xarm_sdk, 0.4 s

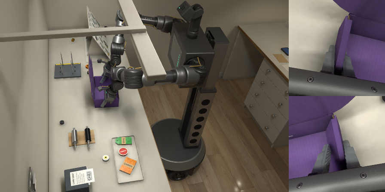R 605 -98 48, 47 0 -88, -2 -100 0, 27. L 607 123 27, 46 1 -89, 1 -100 0, 10. Base. Camera 611 1418 1341, -15 -71 -69, -99 14 7
right.set_servo_cartesian([605.4, -97.9, 47.8, -179.7, -28.2, -1.1])
right.set_gripper_position(209)
left.set_servo_cartesian([607.5, 123.2, 27.5, -179.8, -27.3, 0.2])
left.set_gripper_position(74)
base.move(0.0, 0.0, 0.0)

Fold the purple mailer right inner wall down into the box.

right.set_servo_cartesian([605.9, -102.6, 28.3, -179.6, -27.7, -1.1])
right.set_gripper_position(130)
left.set_servo_cartesian([608.4, 122.0, 25.1, -179.8, -28.3, 0.2])
left.set_gripper_position(68)
